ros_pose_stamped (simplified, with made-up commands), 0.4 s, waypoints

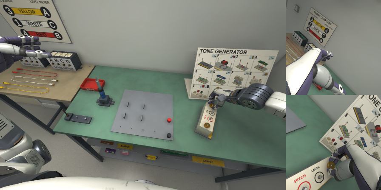R 548 -297 929, 0 0 -100, 98 21 0, 17, tips 16 30 124, 24 62 125, 6 63 125, -10 43 56, -22 41 51. L 443 401 1247, 76 -56 -33, -61 -79 -6, 96, tips 15 12 123, 21 -106 124, 4 -106 125, -13 -107 122, -28 -104 102. Base. Camera 126 13 1445, 64 10 -76, 15 -99 0
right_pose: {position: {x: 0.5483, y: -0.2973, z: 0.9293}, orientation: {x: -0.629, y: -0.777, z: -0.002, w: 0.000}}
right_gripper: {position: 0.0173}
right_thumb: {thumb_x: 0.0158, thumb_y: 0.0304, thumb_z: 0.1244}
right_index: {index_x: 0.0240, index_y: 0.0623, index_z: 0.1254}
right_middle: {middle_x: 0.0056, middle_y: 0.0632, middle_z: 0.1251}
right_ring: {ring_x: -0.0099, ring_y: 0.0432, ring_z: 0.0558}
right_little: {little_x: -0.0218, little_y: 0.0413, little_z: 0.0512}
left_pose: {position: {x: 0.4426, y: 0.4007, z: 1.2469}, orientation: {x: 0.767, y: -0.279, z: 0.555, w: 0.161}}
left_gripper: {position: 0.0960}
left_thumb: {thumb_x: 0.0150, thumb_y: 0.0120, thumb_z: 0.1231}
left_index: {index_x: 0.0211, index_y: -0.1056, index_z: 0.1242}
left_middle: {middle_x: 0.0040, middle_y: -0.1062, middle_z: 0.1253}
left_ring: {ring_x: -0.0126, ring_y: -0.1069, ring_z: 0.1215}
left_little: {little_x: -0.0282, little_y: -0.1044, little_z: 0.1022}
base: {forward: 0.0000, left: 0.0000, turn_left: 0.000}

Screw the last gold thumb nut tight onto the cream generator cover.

right_pose: {position: {x: 0.5488, y: -0.2985, z: 0.9297}, orientation: {x: -0.560, y: -0.829, z: 0.001, w: 0.003}}
right_gripper: {position: 0.0335}
right_thumb: {thumb_x: 0.0150, thumb_y: 0.0232, thumb_z: 0.1246}
right_index: {index_x: 0.0241, index_y: 0.0712, index_z: 0.1256}
right_middle: {middle_x: 0.0056, middle_y: 0.0716, middle_z: 0.1252}
right_ring: {ring_x: -0.0099, ring_y: 0.0412, ring_z: 0.0598}
right_little: {little_x: -0.0218, little_y: 0.0403, little_z: 0.0532}
left_pose: {position: {x: 0.4426, y: 0.4001, z: 1.2471}, orientation: {x: 0.767, y: -0.279, z: 0.555, w: 0.161}}
